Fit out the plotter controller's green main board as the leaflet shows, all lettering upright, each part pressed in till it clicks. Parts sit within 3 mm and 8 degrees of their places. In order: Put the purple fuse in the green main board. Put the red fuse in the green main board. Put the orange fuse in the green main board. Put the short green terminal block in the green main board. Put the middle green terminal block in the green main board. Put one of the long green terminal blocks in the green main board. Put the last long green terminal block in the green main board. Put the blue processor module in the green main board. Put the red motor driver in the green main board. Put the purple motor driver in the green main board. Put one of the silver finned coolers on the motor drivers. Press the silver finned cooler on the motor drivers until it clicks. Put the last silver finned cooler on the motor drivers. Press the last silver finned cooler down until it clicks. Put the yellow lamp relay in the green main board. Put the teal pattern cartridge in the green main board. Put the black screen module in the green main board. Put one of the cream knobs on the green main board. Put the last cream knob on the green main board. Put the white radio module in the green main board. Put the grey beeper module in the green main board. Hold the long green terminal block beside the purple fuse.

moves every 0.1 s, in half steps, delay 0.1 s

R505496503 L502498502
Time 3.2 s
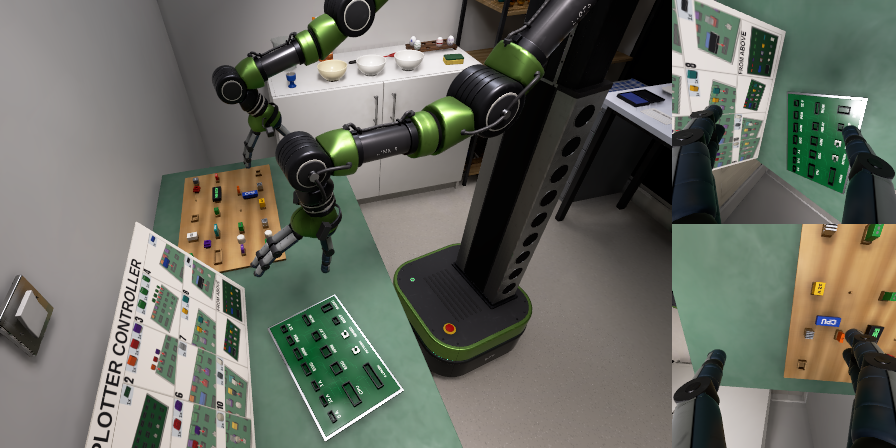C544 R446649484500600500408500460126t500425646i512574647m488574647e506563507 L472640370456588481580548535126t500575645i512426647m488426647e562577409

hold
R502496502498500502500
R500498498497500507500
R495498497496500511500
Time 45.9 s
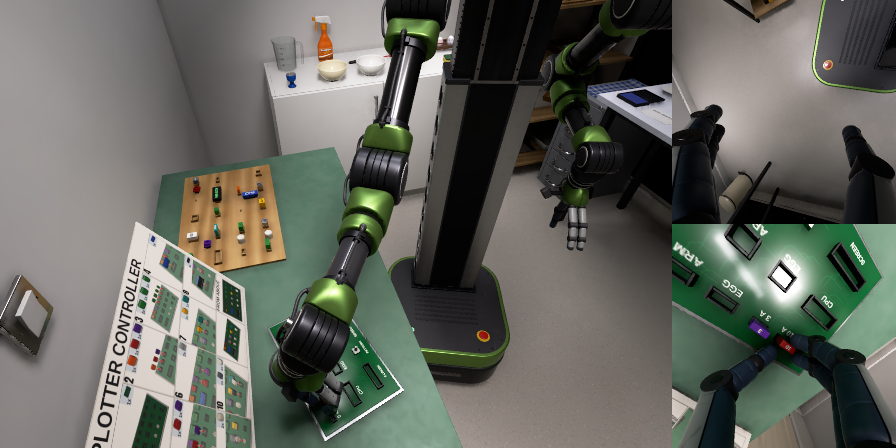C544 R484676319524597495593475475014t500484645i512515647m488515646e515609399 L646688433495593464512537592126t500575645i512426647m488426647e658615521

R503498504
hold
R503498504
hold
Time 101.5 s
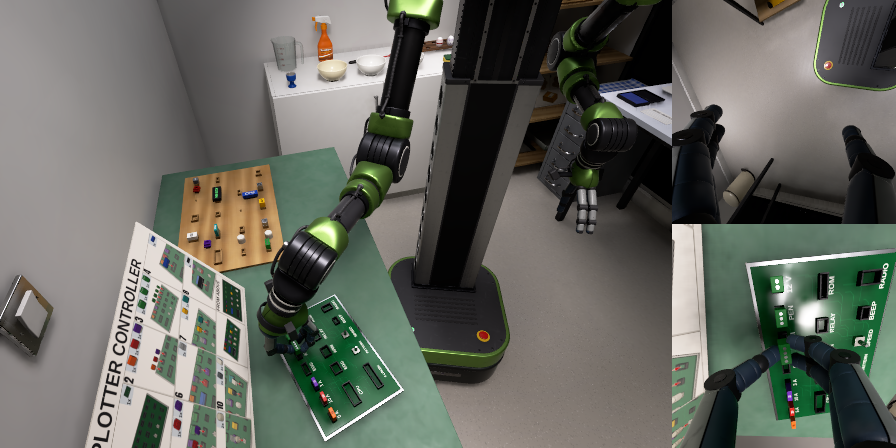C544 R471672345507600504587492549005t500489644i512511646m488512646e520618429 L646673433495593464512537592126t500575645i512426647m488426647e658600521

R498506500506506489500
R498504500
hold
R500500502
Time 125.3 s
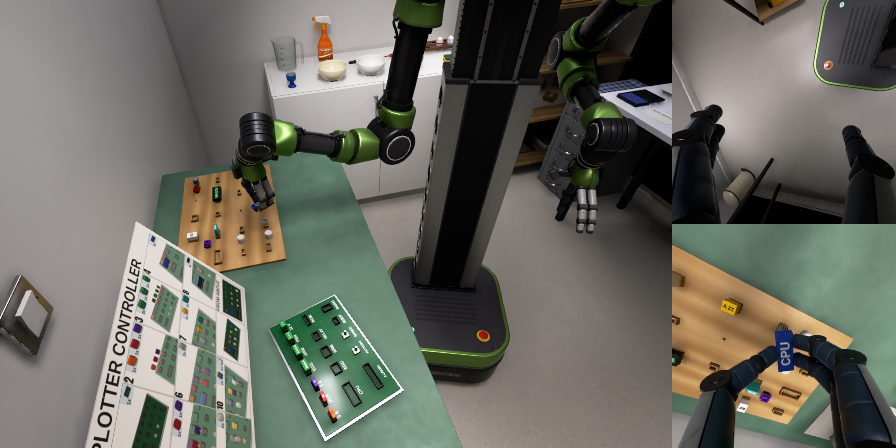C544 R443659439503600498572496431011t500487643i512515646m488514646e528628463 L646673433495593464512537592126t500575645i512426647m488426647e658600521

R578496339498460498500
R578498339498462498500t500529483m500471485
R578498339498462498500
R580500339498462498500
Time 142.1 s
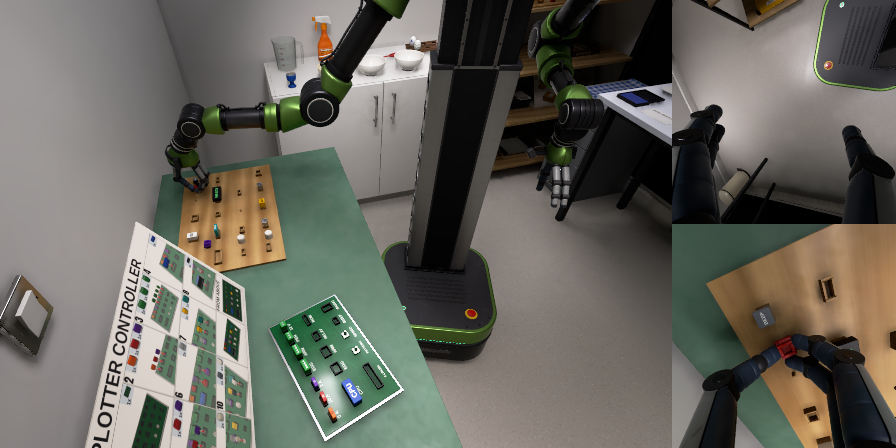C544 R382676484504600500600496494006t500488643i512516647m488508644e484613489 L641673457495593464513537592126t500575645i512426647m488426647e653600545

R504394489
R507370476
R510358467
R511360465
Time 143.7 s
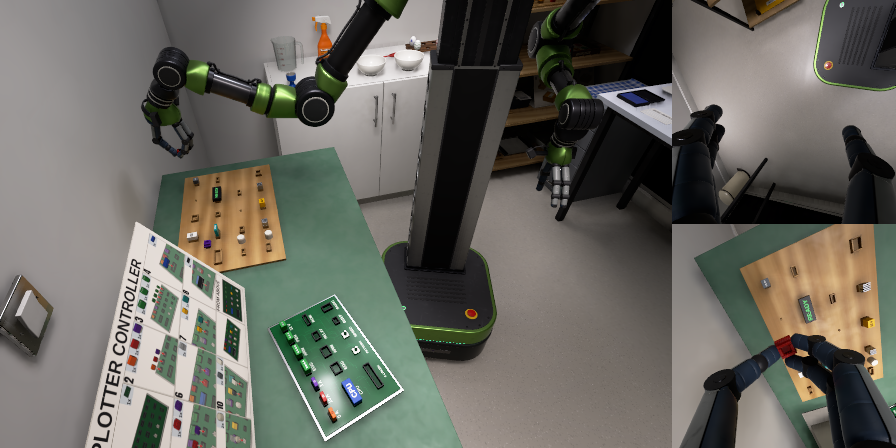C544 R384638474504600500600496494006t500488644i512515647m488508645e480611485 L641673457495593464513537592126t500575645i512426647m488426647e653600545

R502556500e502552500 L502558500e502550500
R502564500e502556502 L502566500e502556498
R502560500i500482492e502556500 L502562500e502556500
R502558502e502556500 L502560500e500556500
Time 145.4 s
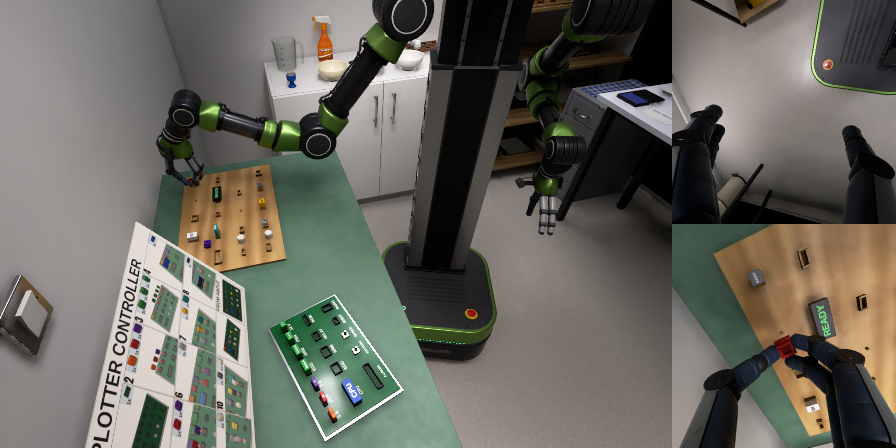C544 R384663474504600500600496494006t500488644i512515647m488508645e480636485 L641698457495593464513537592126t500575645i512426647m488426647e653625545

R526464468500496500500t500526484i500470483m500485492
R547472441502492498500t500526484i500468482m500486493
R571482408501492496500t500525486i500467482m500490496
R589490384503492495500i500466481m500493497
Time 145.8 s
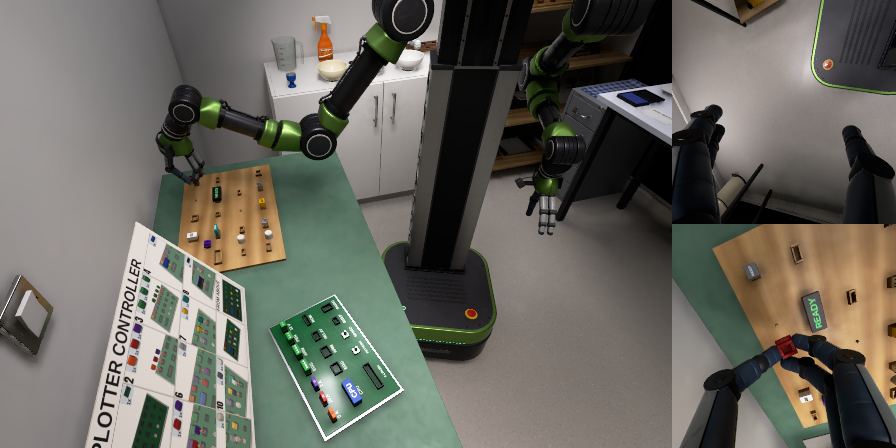C544 R387658470504600500600496496002t500490643i512516647m488502642e481636483 L641698457495593464513537592126t500575645i512426647m488426647e653625545

R600494370502492498500
R607496364502492498500
R608496360502492498500
R610498359
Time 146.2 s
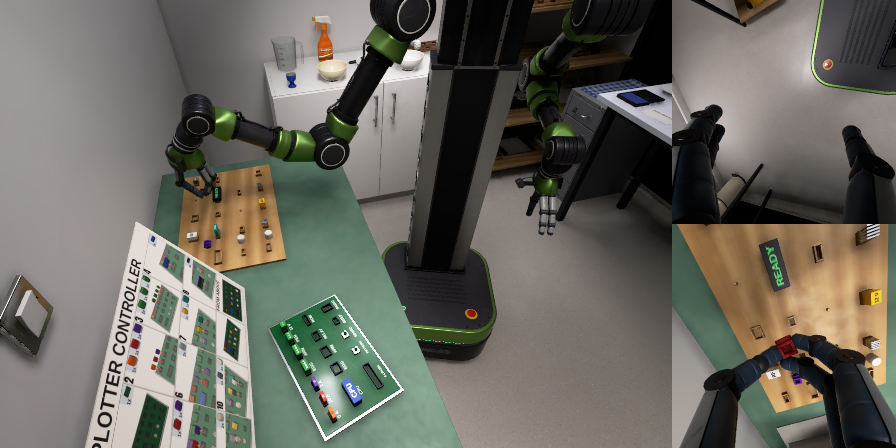C544 R402657451505600502600495500002t500490643i512516647m488502642e489640476 L641699457495593464513537592126t500575645i512426647m488426647e653625545

R610500359501494496500
R610500359
R610498359500494498500
R610500359500494498500i500465480m500493498
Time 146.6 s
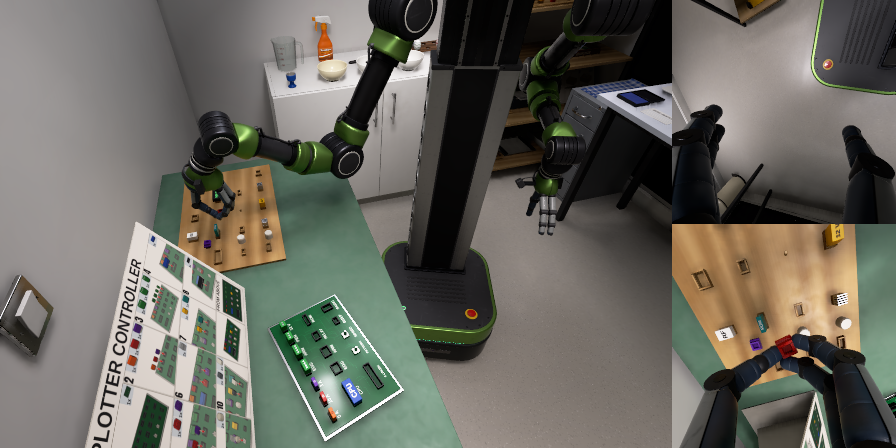C544 R419657428506600503600494504002t500490643i512516647m488502642e497642468 L641699457495593464513537592126t500575645i512426647m488426647e654625545

R610500359500494498500
R610500359502494498500
R610500359
R610500359500496498500
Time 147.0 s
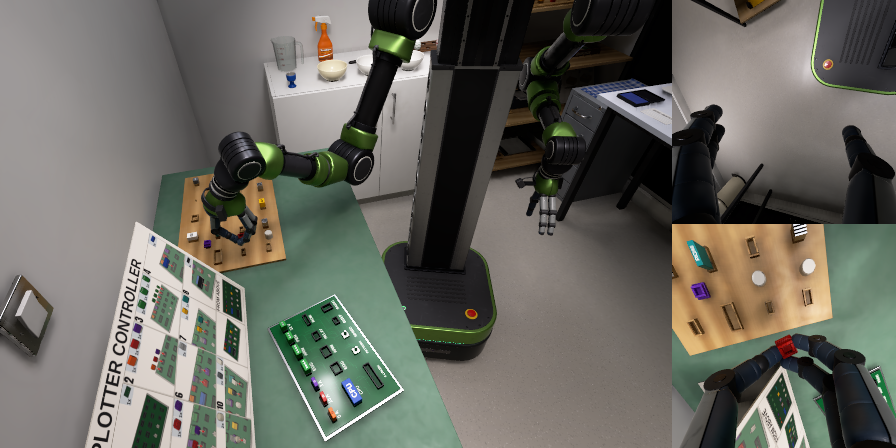C544 R437658405507600504600493507002t500490643i512516647m488502643e503642459 L641699457495593464513537592126t500575645i512426647m488426647e654625545

R610500359500494498500
R610502359500494498500
R608502360500494498500
R608504360500494498500
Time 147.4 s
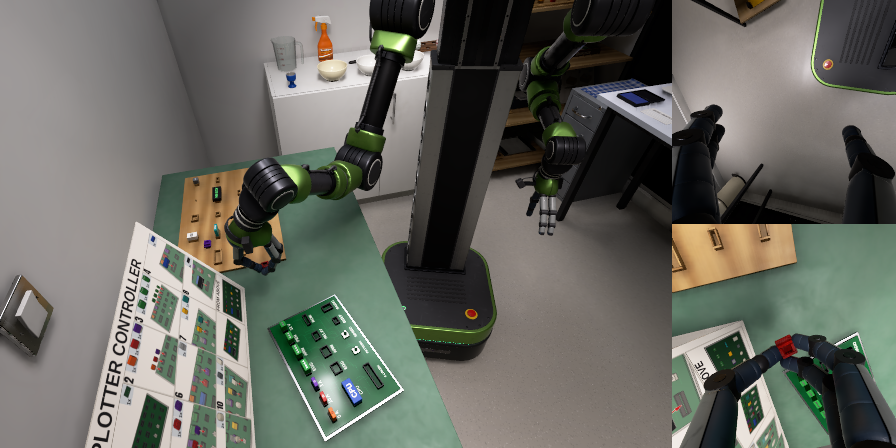C544 R454658382508600505599492509002t500490643i512516647m488502643e508638448 L641699457495593464513537592126t500575645i512426647m488426647e654625545

R608504360502494498500
R611506361502494498500t500524487i500465479
R609510364500492498500
R606518368500492498500
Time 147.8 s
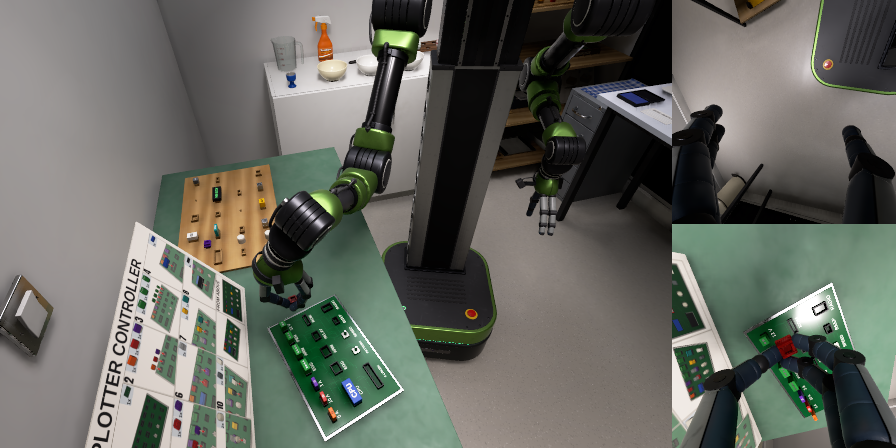C544 R471659359509599506599491513002t500490643i512516647m488502643e513630435 L641699457495593464513537592126t500575645i512426647m488426647e654625545

R593532383500490498500
R576546403501492496500
R552558436500492498500
R529560463500494498500
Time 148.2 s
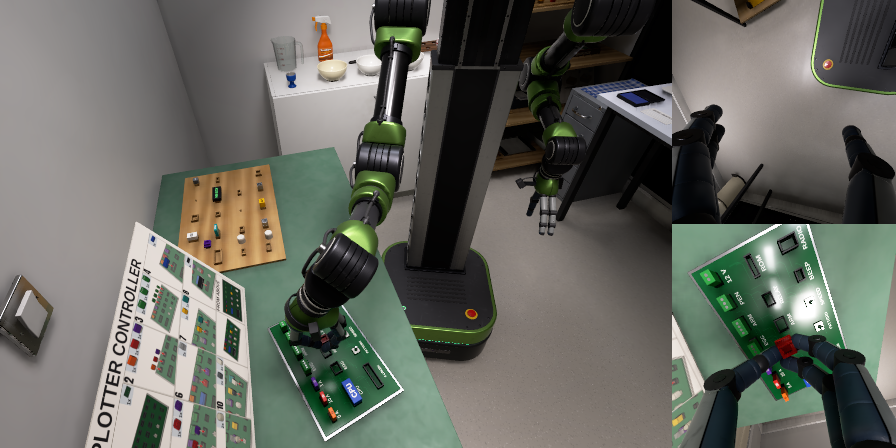C544 R487664340509599508598489517002t500490643i512515647m488502643e518619422 L641699457495593464513537592126t500575645i512426647m488426647e654625545

R514548487
R505530495
R502516500t500524487i500464478m500494497
hold
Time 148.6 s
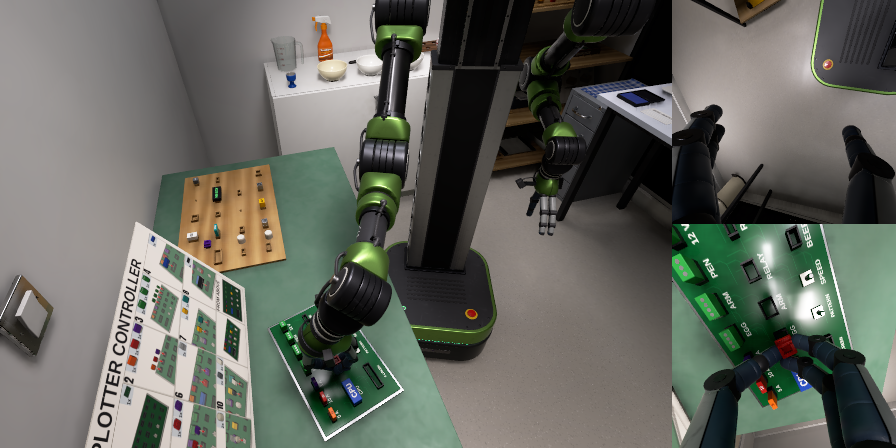C544 R491672335510599508597488520002t500490643i512515647m488502643e520615419 L641699457495593464513537592126t500575645i512426647m488426647e654625545

hold
hold
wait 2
R499498504
R497498507
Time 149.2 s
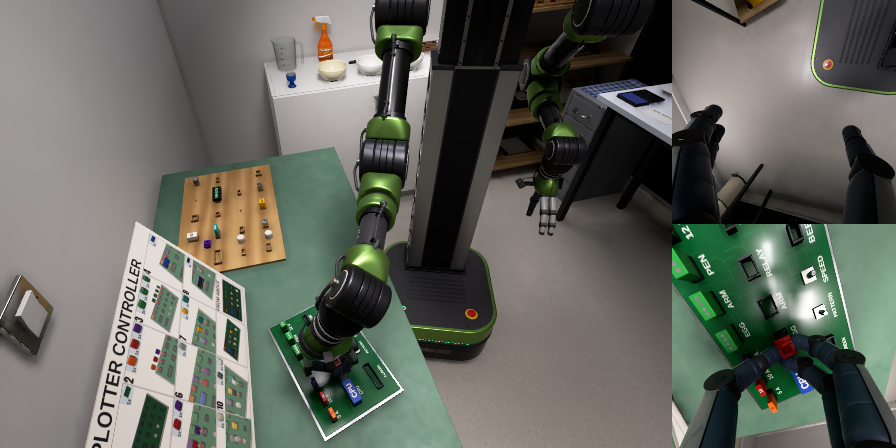C544 R491673335510599508597489520002t500490643i512515647m488502643e520615419 L641699457495593464513537592126t500575645i512426647m488426647e654625545

hold
hold
R500498502i500464477m500495497
hold
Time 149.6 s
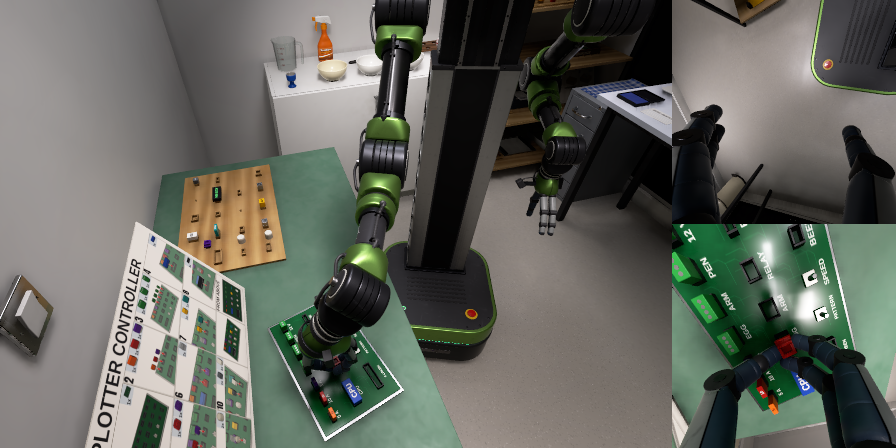C544 R490673335510599508597489520002t500490643i512515647m488502643e520616419 L641699457495593464513537592126t500575645i512426647m488426647e654625545

hold
R500502502497500496500
R500504502497500495500
R498506502m500496498
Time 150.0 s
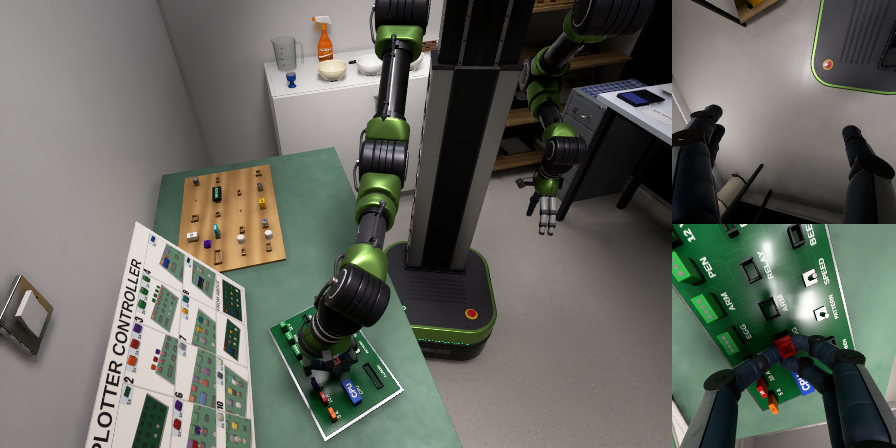C544 R491673335510599508597488520002t500490643i512515646m488502643e520616419 L641699457495593464513537592126t500575645i512426647m488426647e654625545

hold
R500502502
hold
hold
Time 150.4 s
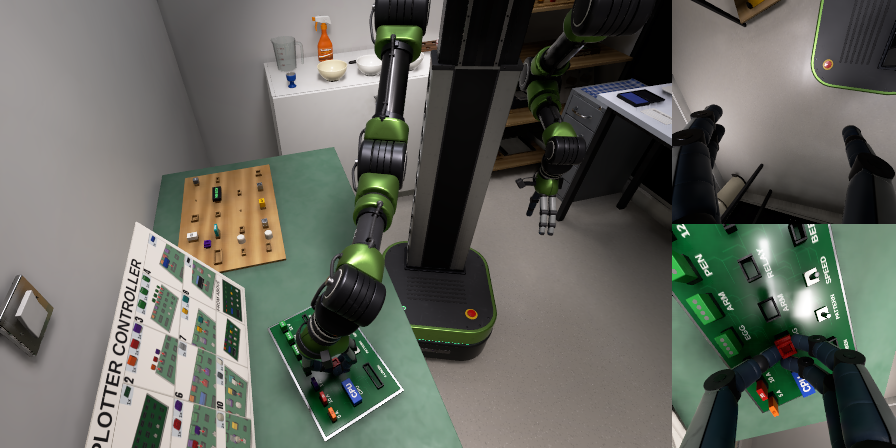C544 R490674335512599507597486520002t500490643i512515646m488503643e519616420 L641699457495593464513537592126t500575645i512426647m488426647e654625545

R502500502
R502502502498502502500
R502506502
R500510502
R500510502
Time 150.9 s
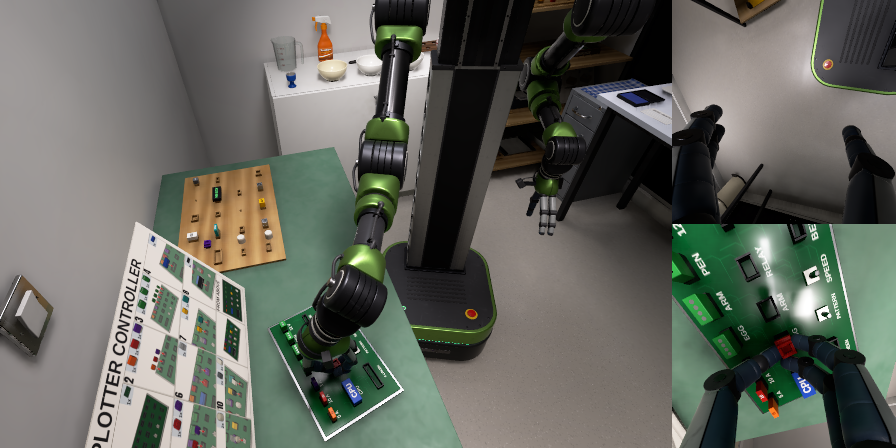C544 R491675335512599506597487519002t500490643i512515646m488503643e519617420 L641699457495593464513537592126t500575645i512426647m488426647e654625545

R500510502t500523488i500463476m500496499
hold
hold
hold
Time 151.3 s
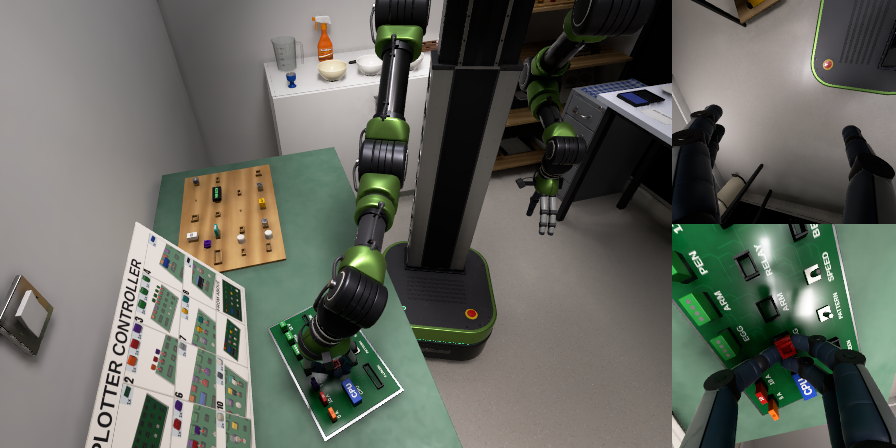C544 R491676335511599506597488519002t500489643i512515646m488503643e519616420 L642699457495593464513537592126t500575645i512426647m488426647e654625545

R500508502
R498512502499502496500
R498516502500502492500
R496520503500502490500
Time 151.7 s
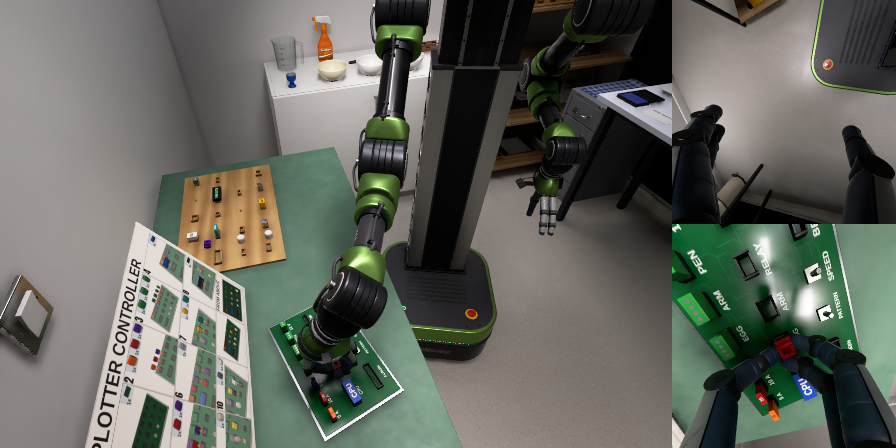C544 R491676335512599506597487519002t500489643i512515646m488503643e519616419 L642699457495593464513537592126t500575645i512426647m488426647e654625545

R496524503500500490500
R496526503498500490500i500465478
R496528503498500490500
Rt500527484i500473489m500487492
